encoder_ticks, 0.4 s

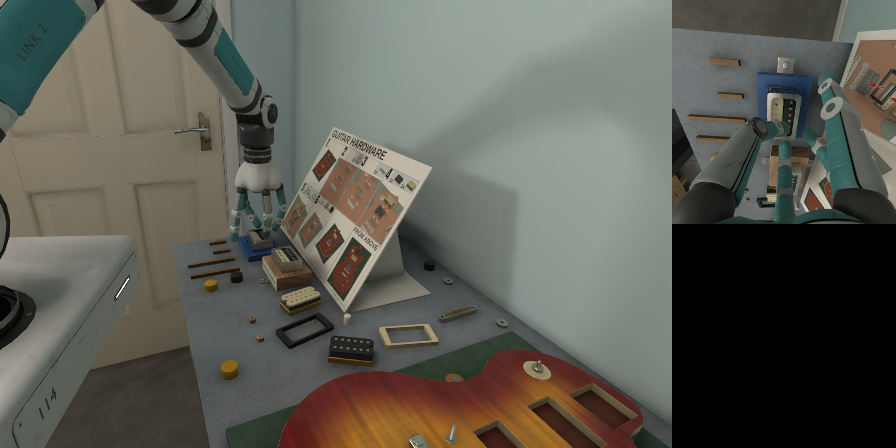R joints -63 38 92 0 50 96, 326 523 69, -1 0 -100, 84 -55 0, 31, tips 0 -3 144, 70 -20 154, 20 28 152, -18 28 152, -70 -19 154. Torso joints 687. Camera 359 -325 428, 16 91 -39, 99 -15 4
1332,2479,3091,2052,2623,3136,31,0,-3,144,70,-20,154,20,28,152,-18,28,152,-70,-19,154,687

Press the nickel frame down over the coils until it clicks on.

1332,2479,3091,2052,2623,3136,34,0,25,131,26,-4,155,14,20,155,-12,22,156,-25,-2,156,687
